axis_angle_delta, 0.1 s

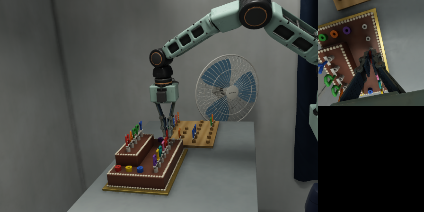R 611 54 129, 0 0 -100, -100 -1 0, 6. Base. Camera 302 1108 539, 29 -92 -27, -96 -28 -8

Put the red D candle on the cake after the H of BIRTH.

position: 0.0 0.0 -0.6; gripper: 0.0
